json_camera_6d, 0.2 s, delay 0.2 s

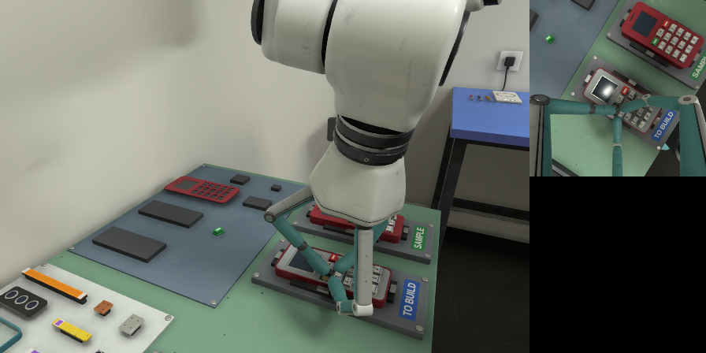R 76 132 423, -5 78 63, 91 30 -30, 11, tips 0 -10 166, 12 6 167, -11 5 167. Base. Camera 1105, -1 -90 -43
{"arm": {"position": [0.076, 0.132, 0.423], "rotation": [0.419, -0.555, 0.719, 0.907, 0.299, -0.297], "gripper": 0.011, "thumb": [0.000, -0.010, 0.166], "index": [0.012, 0.006, 0.167], "middle": [-0.011, 0.005, 0.167]}, "base": [0.000, 0.000, 0.000]}

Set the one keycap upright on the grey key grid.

{"arm": {"position": [0.075, 0.134, 0.422], "rotation": [0.414, -0.531, 0.739, 0.908, 0.299, -0.293], "gripper": 0.010, "thumb": [0.000, -0.012, 0.167], "index": [0.010, 0.006, 0.167], "middle": [-0.011, 0.006, 0.167]}, "base": [0.000, 0.000, 0.000]}
